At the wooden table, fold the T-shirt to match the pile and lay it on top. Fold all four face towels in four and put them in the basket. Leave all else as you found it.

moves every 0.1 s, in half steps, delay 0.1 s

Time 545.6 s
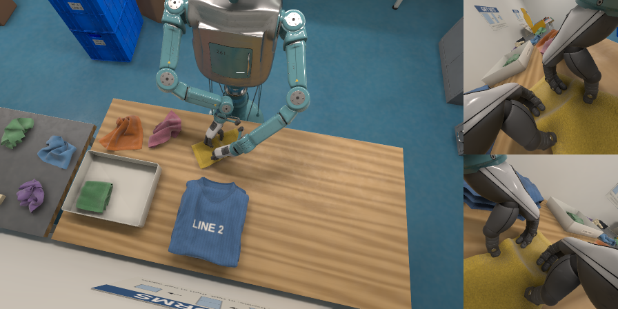C568 R480795386510598486420500440045t515516624i522578625m504575624e430721424 L488795368495599516597501524044t515484624i521423625m504425624e568716397

Rt501517498i499490499m500497500 Lt501486498i499508499m500502500
Rt501522496i499488498m500496499 Lt501479496i499512498m500504499
Rt501518496i500488498m500494499 Lt501481496i499512498m500506499
R500506502t501513496i500491498m500493499 Lt501487497i500509499m500506500
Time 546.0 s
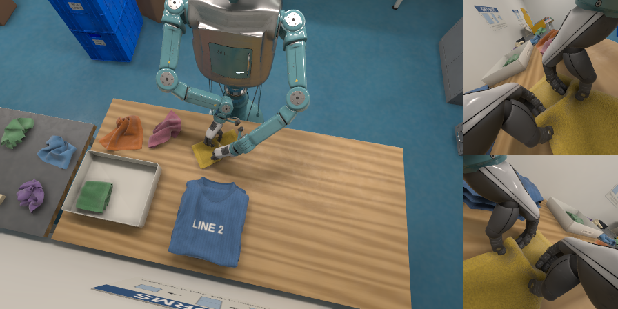C568 R479796386510598486420500440021t516533622i521567624m505572624e430721424 L488796368495599516597501524023t516469622i521432624m504428624e568716397

Rt500507498i500494499m500493500 Lt501492498i500507499m500506500
Rt500506499i500494499m500494500 Lt500493499i500507499m500506500
R500506502 Lm500505500
R500508502t500502500i500496500 L504506499t500497499i500505499
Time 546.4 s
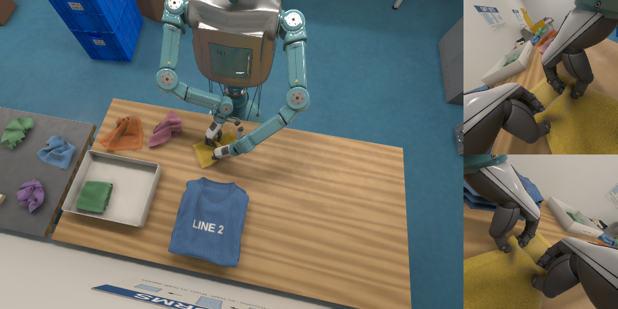C568 R479796386510598486420500440010t516539621i521562623m505566624e430721424 L488796368495599516597501524011t516462621i521437624m505434623e568716397

Rt500500501i500498500m499497500 L504508499t500499500i500503499
Rt499497501i500500501m499498501 Lt499502501i500502500m500502501
hold
Rt499498501 Lt500500501
R501508504t500501500i500499499m500497500 L506508499t500496499i500504499m500503500
Rt500507498i500495498m500495499 Lt501489497i500508498m500505499
R501506504t501513496i500491497m500494499 Lt501488496i500510497m500506499
Rm500494499 Lt501488496
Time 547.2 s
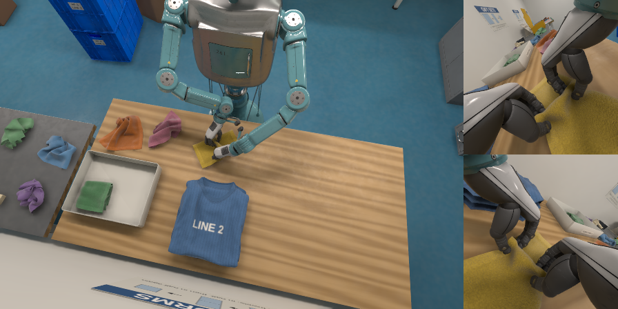C568 R479796386510598486420500440009t516538622i521561624m504564624e430721424 L487796368495599516597501524009t516462622i521438624m505436624e568717397

R501508504 L505506497t501488496i499510497m499506499
Rt501511496i499492498m500494499
L505508497
Rt501512496 Lt501487495m500506498
Ri500491497m500494498 Li500511496
R501508504
Rt501513495m500493498
Li500510497
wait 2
R501498506i499490497 L505496497
R501484506 L505482497
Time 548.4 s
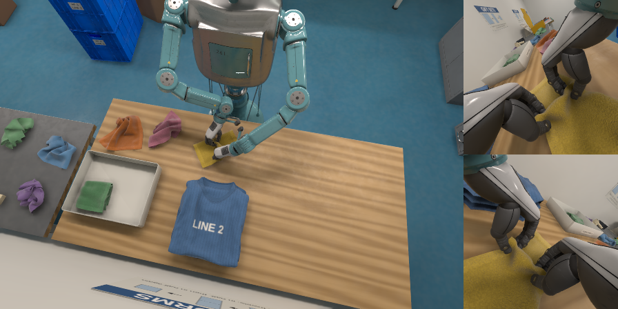C568 R479796386510598486420500440006t516539622i521560624m505562624e430721424 L487796368495599516597501524008t517462622i521439625m504438624e568717397

R501466506 L505466497500500498500i499511496
R499452506 L505450495
R499446504502498502500t501514495 L505444495
R498448502m500494498e488466490 L503444493500498500500
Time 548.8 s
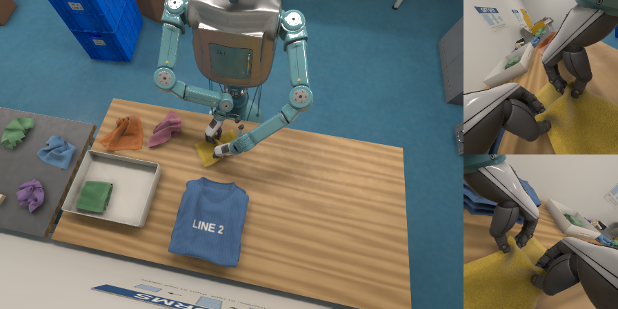C568 R480789387511598486420500440006t516539623i521559625m504560624e428718423 L488789369496599517597500524007t517462622i521439625m504439624e570712396

R498448502502498500500e488466490 L503444493
R496446503500498500500i500489496e486468493 L503444495500496498500
R496446503 L503444495
R498446500500496502500 L505442495498496500500e513456495
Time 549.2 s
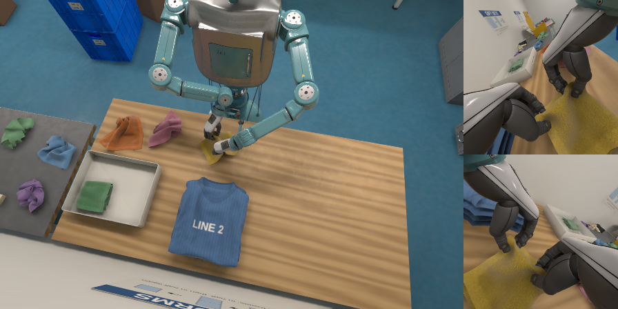C568 R479778387511599487421500439005t516539623i521560625m504560625e426711422 L488778369497598517597499525007t517462623i521439625m504439624e573705394

R498446500500492502500i499489496 L505442495498492502500e518454497
R496446499500488502500 L503442495498488502500
R491446498501484504500 L503444495498482502500
R489444494499480504500 L505442495497478505500m500505498
